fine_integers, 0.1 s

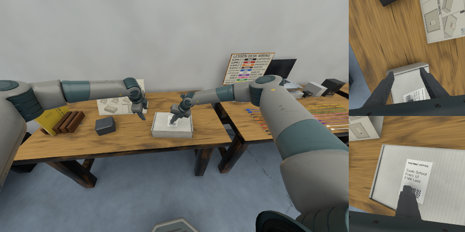R 738 -117 99, 28 37 -89, -11 -90 -42, 0. L 744 64 205, 37 -8 -93, 90 -21 38, 70. Base. Head -11 42. Camera 140 -17 704, 73 -14 -67, -19 -98 0
73833,-11664,9938,-26982,2383,-3510,0,74405,6373,20462,22106,17558,3545,7042,0,0,0,-1942,7315

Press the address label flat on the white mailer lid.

73607,-12041,12661,-26974,2381,-3506,14,74401,6360,20444,22104,17556,3545,7042,-16,1,-1,-1934,7315
